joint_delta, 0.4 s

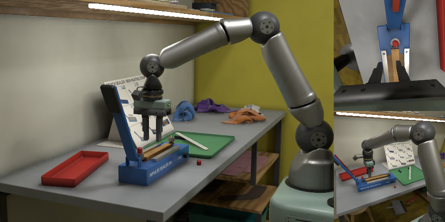R joints -21 22 6 94 -3 65 -62, 504 223 134, 0 -1 -100, 100 0 0, 33. Torso joints 387. Camera -116 1472 452, 41 -90 -17, -91 -42 1

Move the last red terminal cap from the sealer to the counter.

R468553510402492544539500
